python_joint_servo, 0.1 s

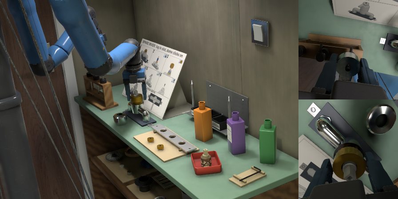R joints -39 24 67 0 -91 167, 471 98 98, 0 0 -100, -79 62 0, 60. L joints 18 1 123 0 -110 -23, 444 332 237, 23 8 -97, -8 -99 -10, 38. Torso joints 785. Base. Camera -453 -1584 801, 47 81 -35, 84 -54 -10
right.servo_j([-0.677, 0.422, 1.165, 0.000, -1.584, 2.914])
right.gripper.move(0.060)
left.servo_j([0.310, 0.015, 2.148, -0.002, -1.914, -0.399])
left.gripper.move(0.038)
torso.move(0.785)
base.move(0.000, 0.000, 0.000)

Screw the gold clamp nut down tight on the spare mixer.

right.servo_j([-0.677, 0.420, 1.170, 0.001, -1.587, 2.862])
right.gripper.move(0.065)
left.servo_j([0.310, 0.015, 2.149, -0.002, -1.915, -0.400])
left.gripper.move(0.028)
